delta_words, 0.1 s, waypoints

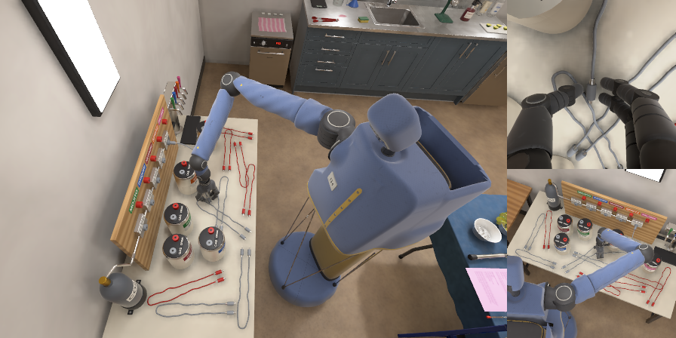R -194 1429 764, 1 100 0, 87 -1 50, 28, tips 0 -26 176, 15 24 178, -15 24 178. Base. Camera 1460, 5 82 57, 100 -6 0

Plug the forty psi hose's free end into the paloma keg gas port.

R right 1 down 10 tipaway 0 open 1t500500500i500500500m500500500 B500500500
